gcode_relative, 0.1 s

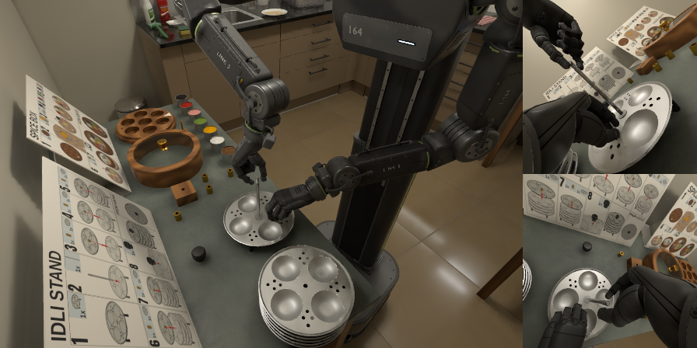R 415 -83 166, -25 28 -93, 61 -69 -37, 8, tips 13 25 105, 13 55 106, 6 35 59, -8 33 52, -18 33 47. L 390 -46 44, 37 -21 -90, -79 44 -43, 1, tips 13 -33 104, 20 -46 105, 5 -47 106, -8 -34 56, -18 -33 50. Base. Camera 746 297 632, -50 -55 -67, -72 69 -2

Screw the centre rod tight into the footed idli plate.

T1 G91 G1 X0.4 Y0.8 Z0.0 A0.2 B0.1 C6.9 S8.1
T2 G91 G1 X0.0 Y0.0 Z0.0 A0.0 B0.0 C0.0 S16.3
